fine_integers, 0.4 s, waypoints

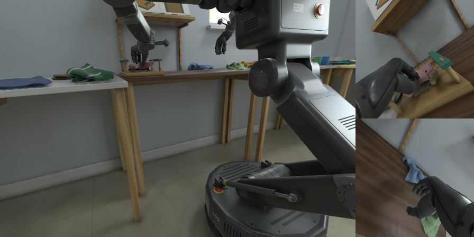R 570 -168 903, 0 1 -100, 100 1 0, 47, tips 15 16 125, 21 78 126, 4 78 125, -13 78 122, -28 80 109. L 522 403 849, 59 0 -81, -81 0 -59, 0, tips 15 -36 124, 23 -50 125, 5 -52 125, -12 -47 122, -28 -49 110. Base. Camera -452 625 848, 87 -38 -32, -41 -91 -3
57020,-16849,90286,-22102,-22237,-54,4724,1521,1592,12451,2143,7820,12555,370,7812,12537,-1269,7835,12152,-2790,7979,10938,52163,40292,84917,-18620,18608,-6057,0,1479,-3626,12442,2252,-5021,12507,457,-5151,12525,-1247,-4746,12175,-2804,-4859,10965,0,0,0

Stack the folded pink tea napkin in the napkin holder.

57028,-16862,90283,-22095,-22230,-69,4703,1519,1614,12450,2088,7791,12597,368,7834,12498,-1266,7841,12148,-2771,7942,10995,51857,40247,84364,-18627,18625,-6048,0,1733,-5883,11534,2022,-3923,12009,443,-4573,12225,-1241,-4797,12162,-2794,-4856,10965,7,11,-1
